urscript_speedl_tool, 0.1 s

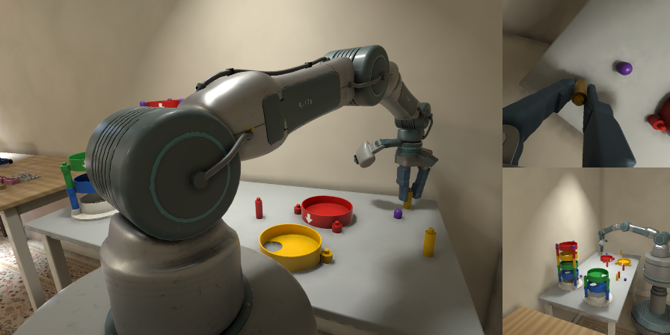R 455 358 802, 0 100 0, -100 0 -8, 20. Base. Camera 397, -2 28 96, 100 6 0

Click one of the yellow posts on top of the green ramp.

speedl(in_tool([-0.009, 0.044, -0.065, 0.00, 0.00, 0.00]), a=5)
rq_move(255)
set_base([0.000, 0.000, 0.00])
